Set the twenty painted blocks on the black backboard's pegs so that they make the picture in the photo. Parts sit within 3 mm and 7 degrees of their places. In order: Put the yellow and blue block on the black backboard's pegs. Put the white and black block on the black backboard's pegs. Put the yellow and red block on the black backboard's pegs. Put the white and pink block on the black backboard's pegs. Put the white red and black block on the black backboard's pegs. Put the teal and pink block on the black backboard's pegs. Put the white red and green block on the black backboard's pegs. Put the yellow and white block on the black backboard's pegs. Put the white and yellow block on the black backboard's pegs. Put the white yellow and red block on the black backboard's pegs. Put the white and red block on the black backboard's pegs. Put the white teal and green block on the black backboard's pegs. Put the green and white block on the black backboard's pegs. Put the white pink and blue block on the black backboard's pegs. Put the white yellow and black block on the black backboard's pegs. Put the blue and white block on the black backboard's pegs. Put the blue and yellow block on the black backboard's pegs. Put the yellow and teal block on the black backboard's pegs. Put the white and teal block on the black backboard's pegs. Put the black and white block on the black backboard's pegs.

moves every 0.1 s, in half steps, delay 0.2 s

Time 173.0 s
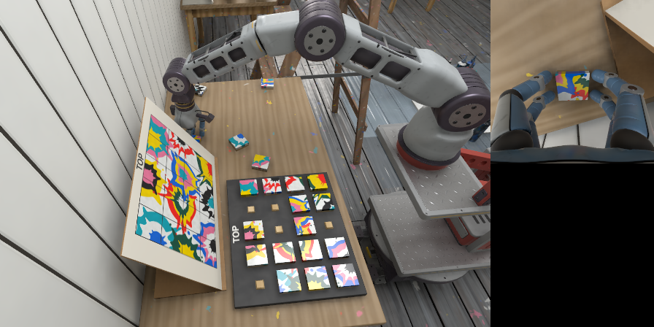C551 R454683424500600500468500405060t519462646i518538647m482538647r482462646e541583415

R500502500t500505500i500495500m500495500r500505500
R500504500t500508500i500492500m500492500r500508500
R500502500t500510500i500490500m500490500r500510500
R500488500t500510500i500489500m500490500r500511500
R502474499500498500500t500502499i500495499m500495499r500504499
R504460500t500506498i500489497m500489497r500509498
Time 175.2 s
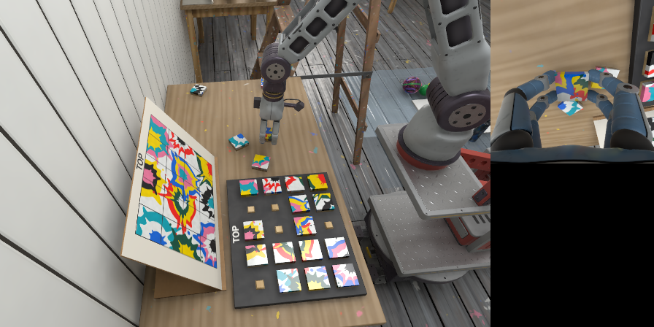C551 R520669416499600500487500401045t519469646i518530646m482530646r482469646e583534409

R528502377499490498500
R512502373499490498500
R498500371499490498500
R485500370497490499500
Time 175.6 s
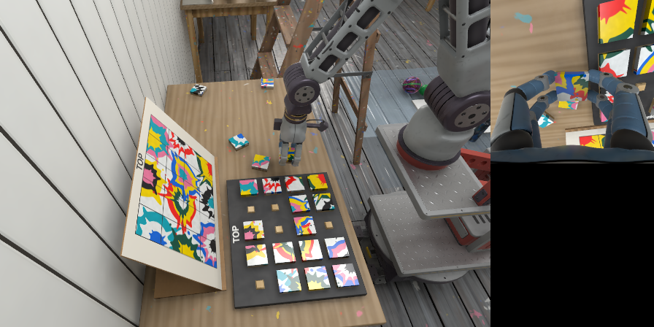C551 R532669393499600501494501400045t519469646i518530646m482530646r482469646e589530399

R478500373497490499500
R471502378498490501500
R467504384498490501500
R468504399498492501500
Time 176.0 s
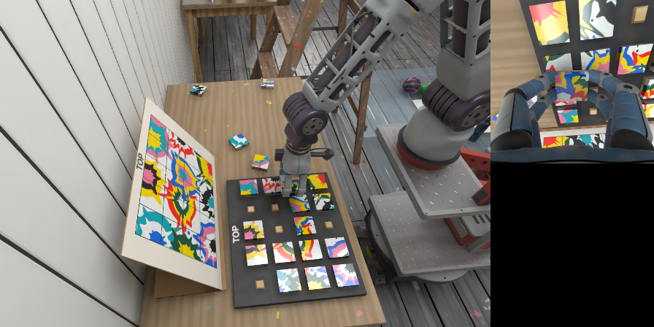C551 R530669367500600501502501400045t519469646i518530646m482530646r482469646e587533386

R472504419497494499500
R480504444498496501500
R486504465500496500500
R493502481
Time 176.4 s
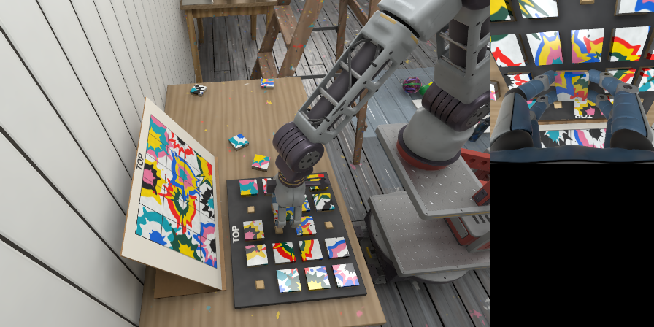C551 R524670346500600501507501400045t519469646i518530646m482530646r482469646e582538376

hold
R500500500498500501500
R500498500
hold
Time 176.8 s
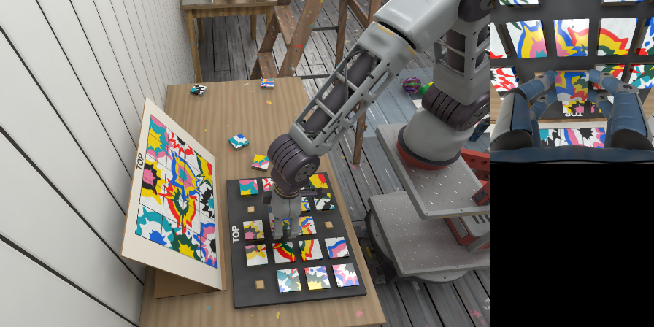C551 R522671341500600501509501400045t519469646i518530646m482530646r482469646e581541373

hold
hold
R500510500
R500520500
R499528498
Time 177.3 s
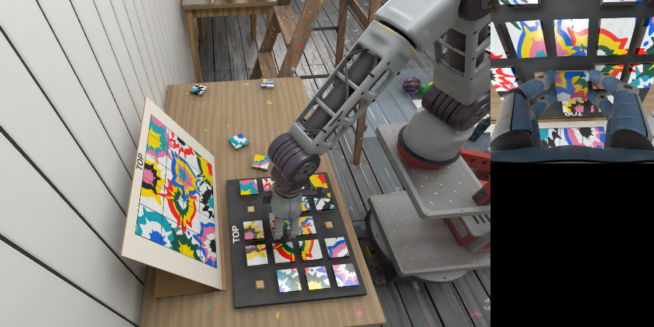C551 R522671341500600500509500400045t519469646i518530646m482530646r482469646e581540373

R499528498
R499526498
R500520500
R500514500
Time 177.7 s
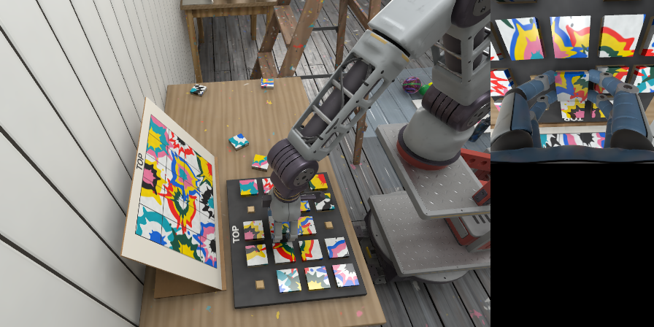C551 R521676341500600500509500400045t519469646i518530646m482530646r482469646e578543372

R500512500
R500508500
R500508500
hold
